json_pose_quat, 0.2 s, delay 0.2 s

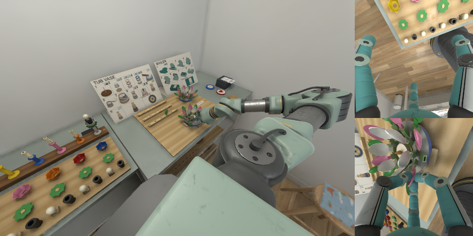R 303 -543 84, 59 -9 -81, -67 50 -54, 3, tips 0 -12 147, 7 4 145, -8 4 145. L 554 333 340, 0 0 -100, 0 -100 0, 142, tips 0 82 147, 71 -41 147, -71 -41 147. Base. Head -51 45. Camera 76 -64 615, 45 -55 -70, -77 -63 0
{"right": {"position": [0.303, -0.543, 0.084], "rotation": [0.248, -0.461, 0.831, -0.189], "gripper": 0.003, "thumb": [0.000, -0.012, 0.147], "index": [0.007, 0.004, 0.145], "middle": [-0.008, 0.004, 0.145]}, "left": {"position": [0.554, 0.333, 0.340], "rotation": [0.000, 1.000, 0.000, -0.001], "gripper": 0.142, "thumb": [0.000, 0.082, 0.147], "index": [0.071, -0.041, 0.147], "middle": [-0.071, -0.041, 0.147]}, "base": [0.000, 0.000, 0.000], "head": [-0.887, 0.777]}

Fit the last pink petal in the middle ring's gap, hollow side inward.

{"right": {"position": [0.304, -0.544, 0.083], "rotation": [0.247, -0.460, 0.831, -0.190], "gripper": 0.000, "thumb": [0.000, 0.005, 0.138], "index": [0.004, -0.006, 0.140], "middle": [-0.002, -0.007, 0.140]}}
